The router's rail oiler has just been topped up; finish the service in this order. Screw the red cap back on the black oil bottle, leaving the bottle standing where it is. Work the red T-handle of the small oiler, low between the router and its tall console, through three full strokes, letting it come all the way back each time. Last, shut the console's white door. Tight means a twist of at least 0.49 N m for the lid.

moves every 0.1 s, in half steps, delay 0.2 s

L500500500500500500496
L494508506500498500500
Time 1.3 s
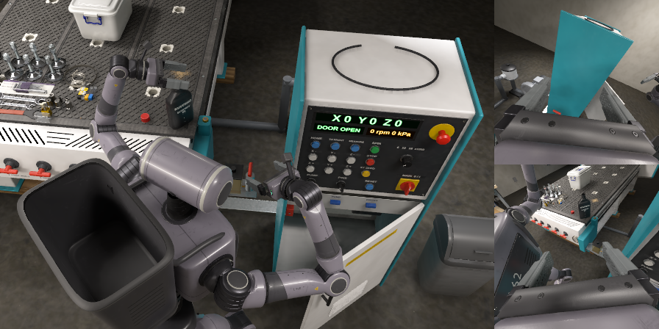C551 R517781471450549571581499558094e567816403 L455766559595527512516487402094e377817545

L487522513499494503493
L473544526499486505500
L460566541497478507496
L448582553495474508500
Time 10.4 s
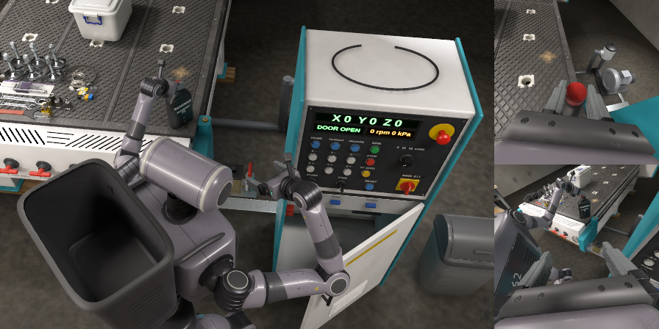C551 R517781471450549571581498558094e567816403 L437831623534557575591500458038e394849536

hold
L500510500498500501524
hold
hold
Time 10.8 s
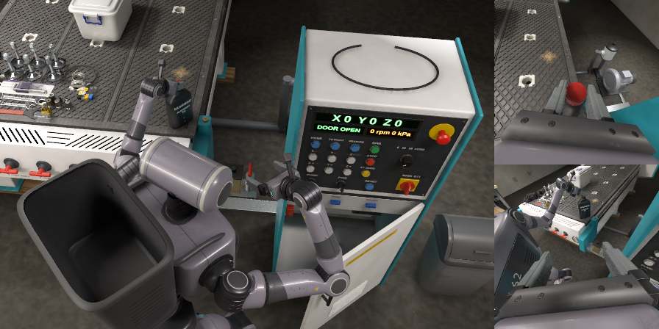C551 R517781471450549571581498558094e567816403 L437831623534557575591500459038e394849536

hold
hold
hold
L499496498497492495497
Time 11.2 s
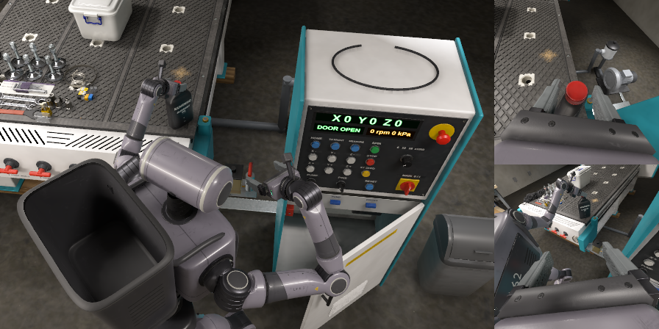C551 R517781471450549571581498558094e567816403 L437833623533558574591500459062e394849535

L499492498491476489500e502490511
L499484498485460483500e490470522
L497480495479448480500e483448534
L494480494476440477500e485434540
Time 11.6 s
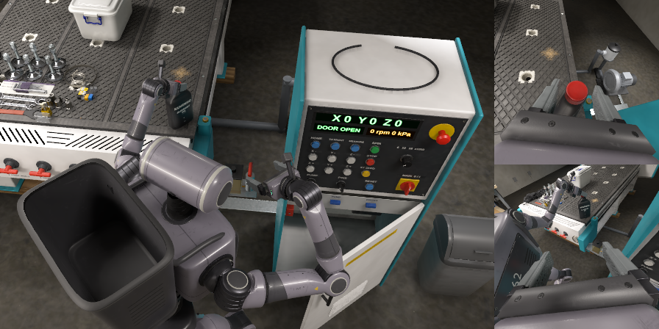C551 R517781471450549571581498558094e567816403 L437832623530559575594496466062e394849536

L496480493475438475500e490428541
L495486496474436473500e499428540
L493492497474436473500e509434537
L493500500474438473500e520442532
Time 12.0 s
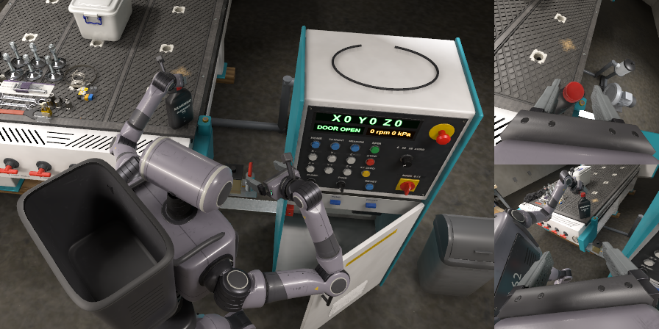C551 R517781471450549571581498558094e567816403 L436827622506570571596477515059e391832546

L493502500474438473500e527450528
L495504499474438473497e532454525
L496504500474438476500e537456522
L497504499474438476500e538458519
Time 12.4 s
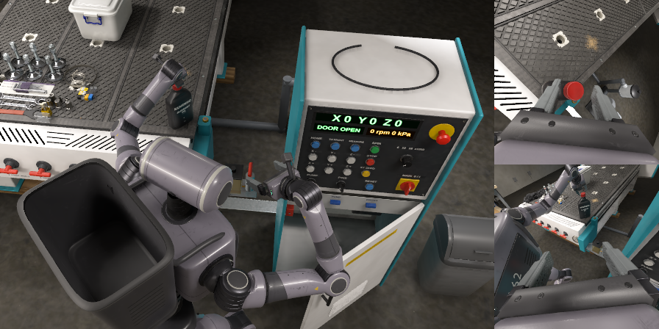C551 R517781471450549571581498558094e567816403 L435827621492581558577469555059e395823551

L499502498475438475500e536458518
L501502497475438475500e533460512
L503502498475438475500e532456511
L502502499475438475496e529454508
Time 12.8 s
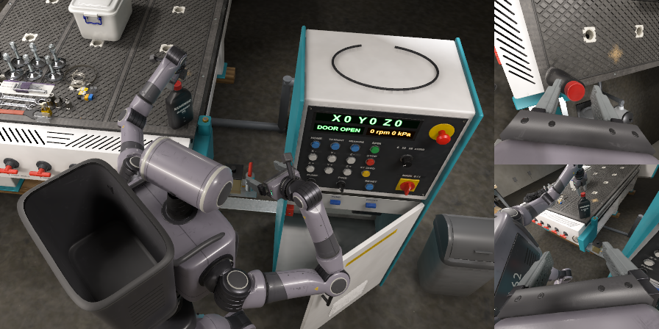C551 R517781471450549571581498558094e567816403 L434828621485592535538473588056e403814555

L504500500475438475500e533452508
L504500500476442477500
Re500498500 L504500500481452481500e524462502
L502502499487468487500
